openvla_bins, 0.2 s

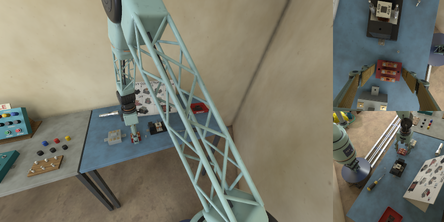R -231 181 907, 0 79 61, 33 58 -75, 106. Base. Head -20 38. Camera 725, 0 -79 -61

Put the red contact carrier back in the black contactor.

128 128 128 128 128 128 95 128 128 128 128 128
